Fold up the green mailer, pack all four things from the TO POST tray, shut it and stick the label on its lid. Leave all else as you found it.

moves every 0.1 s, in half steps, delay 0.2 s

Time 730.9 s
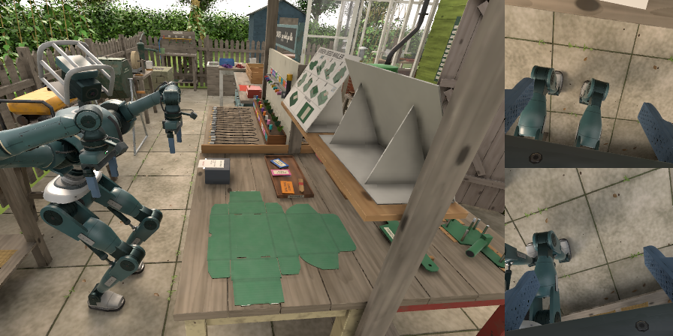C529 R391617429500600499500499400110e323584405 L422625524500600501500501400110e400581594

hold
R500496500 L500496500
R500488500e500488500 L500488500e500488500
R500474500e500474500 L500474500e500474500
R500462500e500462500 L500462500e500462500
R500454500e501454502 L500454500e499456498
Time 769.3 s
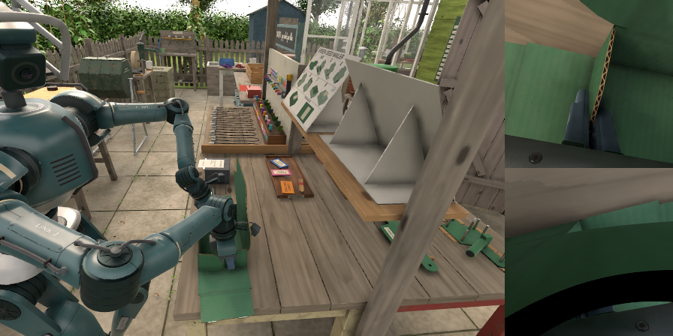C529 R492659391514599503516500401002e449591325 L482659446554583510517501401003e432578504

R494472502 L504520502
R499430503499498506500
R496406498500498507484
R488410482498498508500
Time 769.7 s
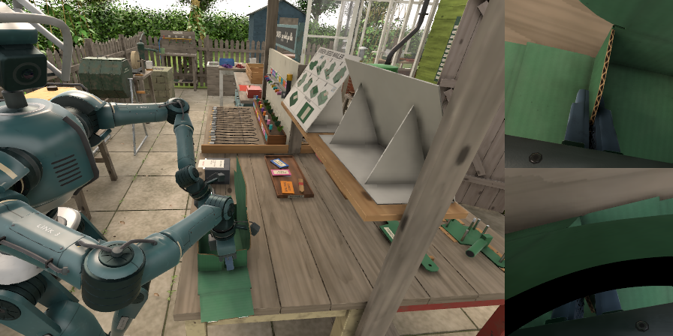C529 R491657391512599502516500401016e449590325 L482659446554583510517501401002e431578504

R481432462498500508500
R488472440498500508500
R499510421
R509540411499500506500
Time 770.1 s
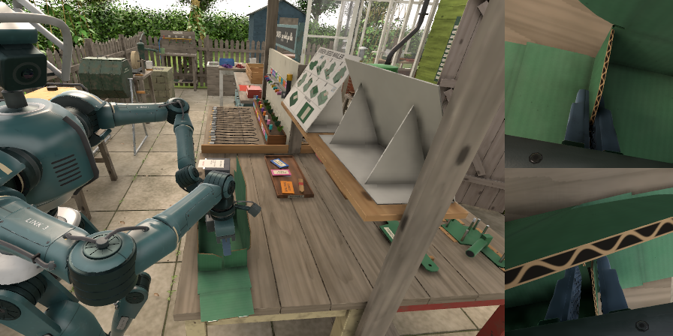C529 R488639387508600501518500402014e448581321 L482659446554583510517500401002e431578504

R517550408499500506500
R521554410499500506500
R521554410499500506500
R521554410
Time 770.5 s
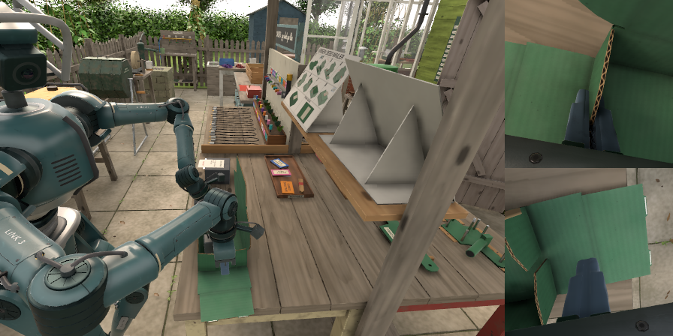C529 R489644369504600501517500402000e443583309 L482659446554583510517500401002e431578504

R518548417498500504500
R513532448
R506514481
hold
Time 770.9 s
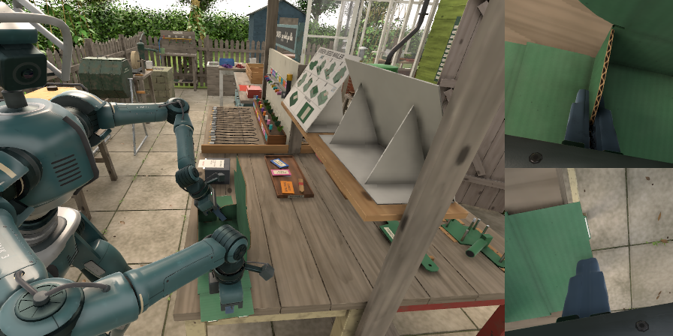C529 R493655351500600500518500402000e437587303 L482659446554583510517500401002e431578504

hold
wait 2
R501500502
hold
R503500501
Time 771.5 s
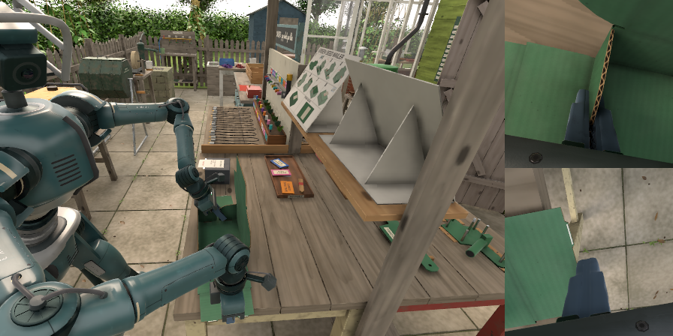C529 R494656348500600500517500402000e437587302 L482659446554583510517500401002e431578504

hold
hold
hold
R507526500
R511544502
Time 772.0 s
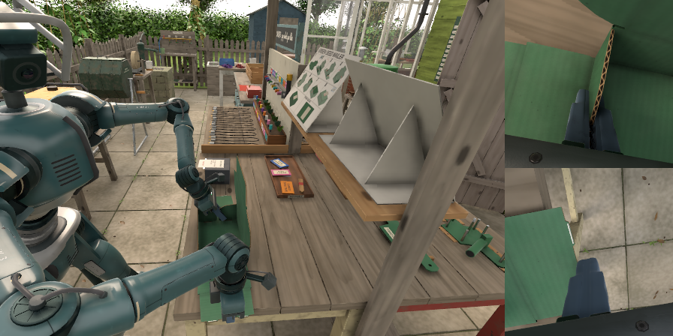C529 R494656348500600500517500402000e437587302 L482659446554583510517500401002e431578504

R506536513
R502512521
R500496517
R499486516506498501500
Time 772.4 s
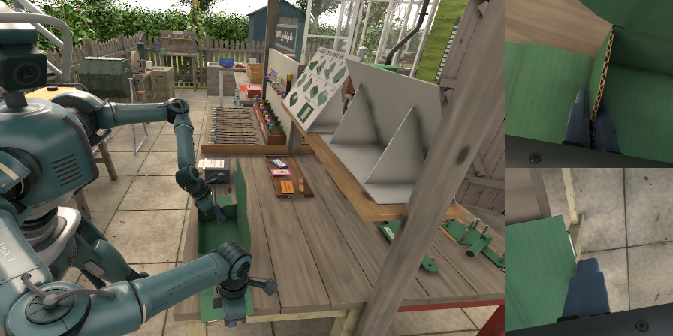C529 R495662349500600500517500402000e438589304 L482659446554583510517500401002e431578504

R500474517517498503500
R499460520531500506500
R498444533539500507500
R494436545541498506500
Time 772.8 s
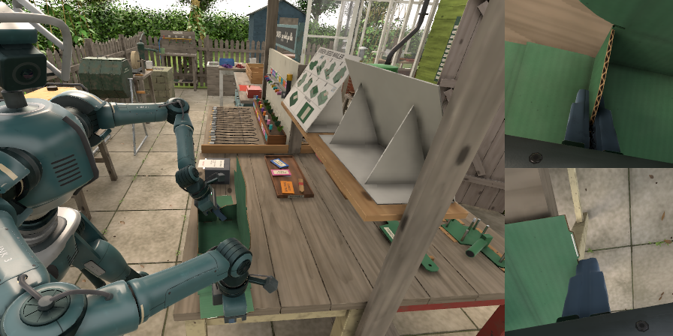C529 R494658350499600506517506402000e438589303 L482659446554583510517501401002e431578504

R491446562541498506500
R490472567541500506500
R491520557538502503500
R496560539537504497500
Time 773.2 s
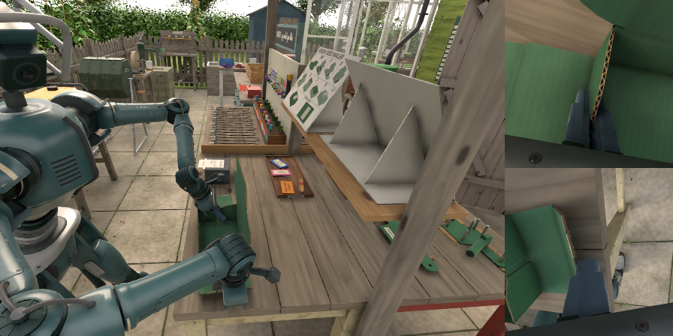C529 R493646361494593536516537409000e435589300 L482659446554583510517501401002e431578504

R497572524535508491500
R497560514534512486500
R499536506533516485500
R500512500528518484514
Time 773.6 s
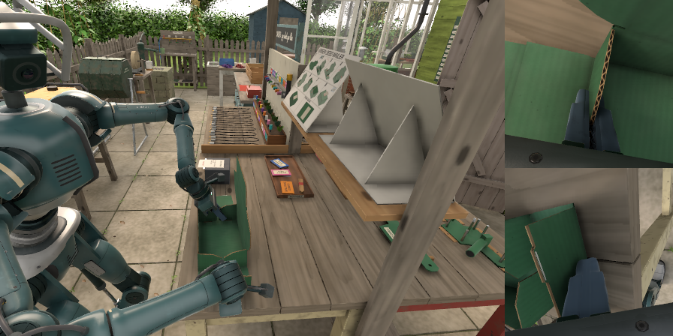C529 R492657366502581559515558420000e428598297 L482659446554583510517501401002e431578504

R502474503517520479500
R501442509509522477529
R499428530507522475500e473464468
R495434552505520475529
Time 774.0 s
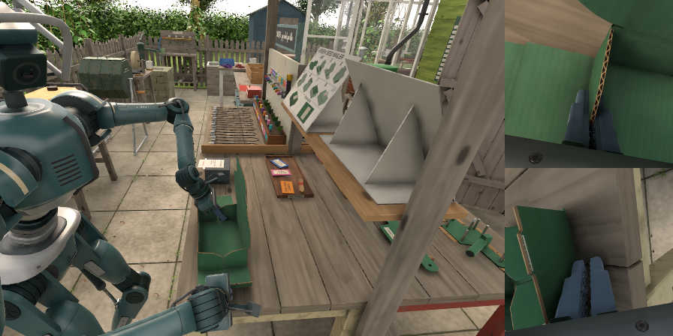C529 R492656366519571567513566426010e421600291 L482658446555583509517499401003e431578504

R490454567504518478500 L501522502
R489470573504518481519
R490484570504510488500
R491496564
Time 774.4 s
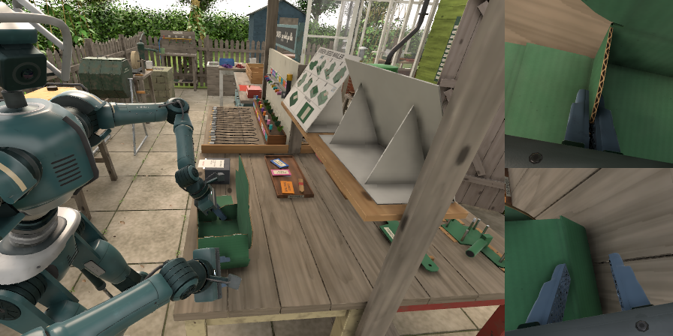C529 R490644376541564565513566426047e418594287 L483658446555583510517500402002e431578504

R492502559497500499500
R492504556493500500500
R494510545482498498500
R498514526468500495497
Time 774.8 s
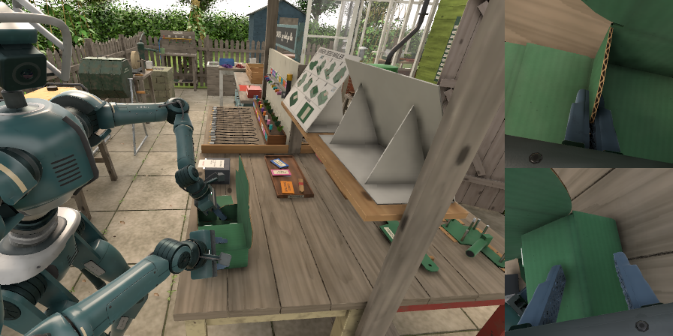C529 R488642389546562563513566426052e422598291 L483658446555583510517501402002e431578504

R501516512462500494500
R501518509462500494500
R503522508462498494500
R506528508461498496500
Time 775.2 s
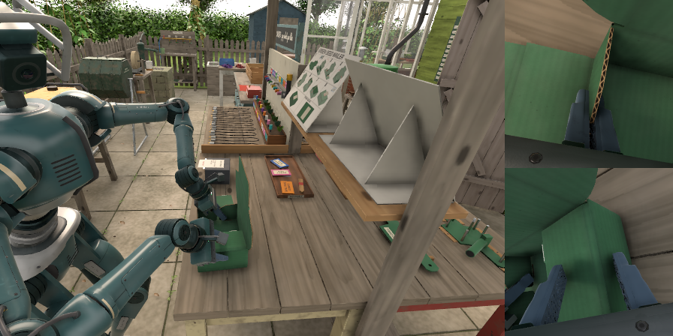C529 R487644393549573549515548413050e429600298 L483658446555583511517501402002e431578504

R507534507462498497500
R509536503463500496493
R513538501463500496500
R516540501465498495490
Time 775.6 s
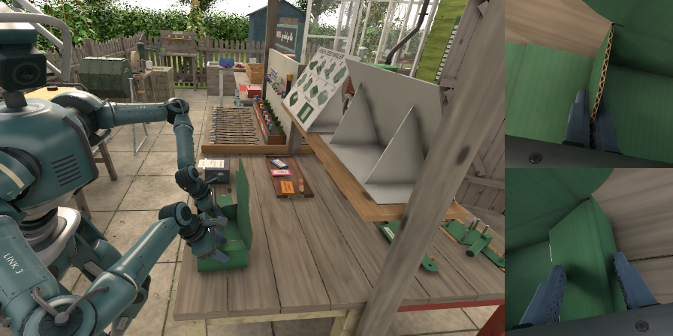C529 R487648394552581527517521404050e436600307 L483658446555583511517501402002e432578504

R519538499476498497500
R516530499491498501484
R514518493
R509508492501498502490
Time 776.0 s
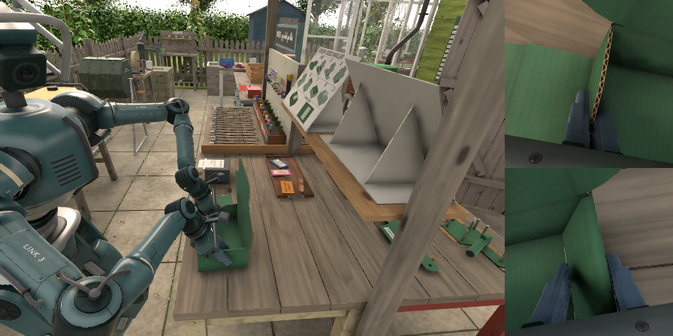C529 R490653393556582509517499401034e441601316 L483658446555583511518501402002e432578504

R508502487500500500490
R509500482498500501490
R509500484497500502490
hold
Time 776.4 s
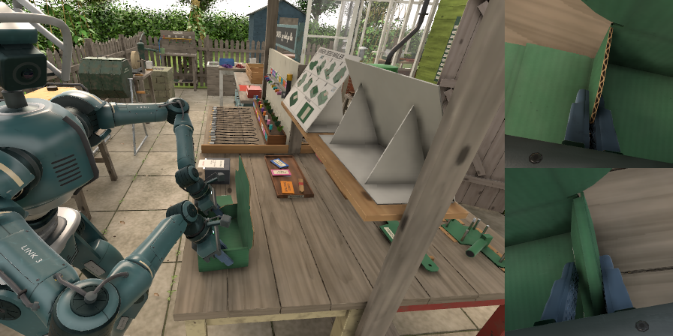C529 R491654392555582512518502402023e441601314 L483658447555583510518501402002e431578504

R508512490
R508520490496502498492
R508520490
R508518490494500502491
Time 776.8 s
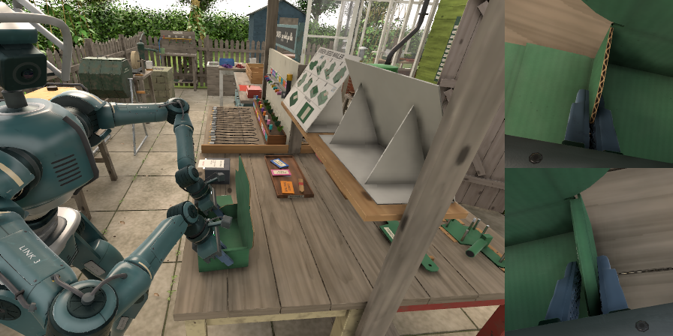C529 R491654391555583512518502402018e440601314 L483658447555583511518501402002e432578504

R508518490494500502492
R506518491494500502493
R505516494497502502494
R507516495497500502495
